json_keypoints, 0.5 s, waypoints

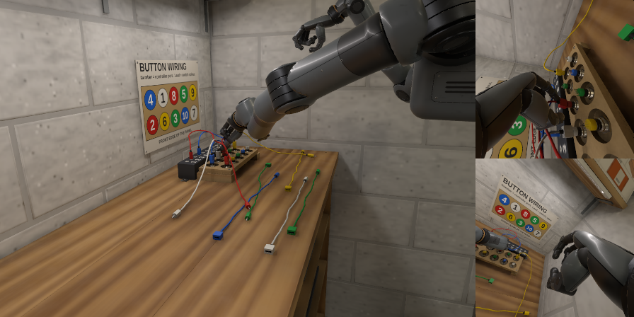R 510 -345 1268, 27 0 -96, 96 1 27, 8, tips 17 29 108, 25 64 109, 6 44 75, -13 40 67. L 736 -141 950, 63 12 -77, -39 90 -18, 13, tips 17 -26 123, 25 -67 125, 6 -44 75, -13 -40 67. Base. Camera 73 851 1226, 50 -82 -27, -86 -52 -2
{"right": {"points": [477.7, -345.3, 1383.8, 496.3, -345.1, 1264.4, 523.4, -344.9, 1272.0], "thumb": [17.0, 29.1, 107.5], "index": [25.5, 63.8, 108.7], "middle": [5.6, 43.6, 75.0], "ring": [-13.1, 40.3, 66.6]}, "left": {"points": [660.3, -155.9, 1041.7, 729.7, -126.5, 946.8, 742.6, -156.2, 952.8], "thumb": [16.9, -26.3, 123.3], "index": [25.4, -67.4, 124.8], "middle": [5.6, -43.9, 74.9], "ring": [-13.1, -40.5, 66.9]}, "base": [0.0, 0.0, 0.000]}

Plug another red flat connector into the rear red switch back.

{"right": {"points": [479.1, -345.0, 1383.4, 497.4, -344.8, 1263.9, 525.1, -344.6, 1271.6], "thumb": [17.5, 28.4, 107.8], "index": [25.4, 63.8, 108.8], "middle": [5.6, 44.0, 75.4], "ring": [-13.3, 40.2, 66.7]}, "left": {"points": [662.3, -154.5, 1053.3, 731.3, -124.8, 958.3, 744.0, -153.5, 963.9], "thumb": [16.8, -26.1, 123.3], "index": [25.4, -64.9, 125.0], "ring": [-13.2, -40.5, 67.0]}, "base": [0.0, 0.0, 0.001]}
